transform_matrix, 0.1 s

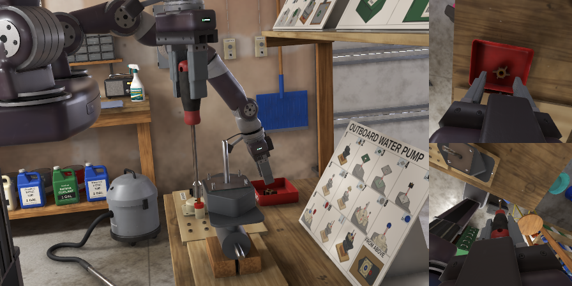R 331 -305 432, -2 0 -100, 58 -82 -1, 32. L 591 323 73, 26 6 -96, 0 -100 -7, 60. Base. Camera 267 -1110 533, 12 97 -23, 99 -14 -7
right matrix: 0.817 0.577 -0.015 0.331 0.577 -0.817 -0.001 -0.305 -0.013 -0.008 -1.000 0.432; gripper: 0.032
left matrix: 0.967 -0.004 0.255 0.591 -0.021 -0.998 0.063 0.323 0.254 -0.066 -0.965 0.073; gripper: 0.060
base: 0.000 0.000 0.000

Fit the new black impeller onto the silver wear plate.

right matrix: 0.817 0.577 -0.015 0.330 0.577 -0.817 0.000 -0.305 -0.012 -0.009 -1.000 0.433; gripper: 0.023
left matrix: 0.958 -0.172 0.229 0.568 -0.185 -0.982 0.035 0.331 0.219 -0.076 -0.973 0.096
